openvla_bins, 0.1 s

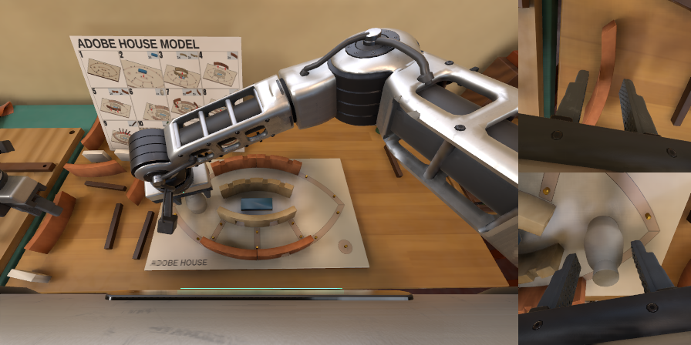R -155 55 481, -5 38 92, -96 23 -14, 58. L -496 88 478, -1 53 85, 100 1 0, 36. Base. Head 0 58. Camera 514, 0 -53 -85

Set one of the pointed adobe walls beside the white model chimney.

135 117 114 127 129 128 132 128 134 132 128 128 128 83 128 128 128 128 128
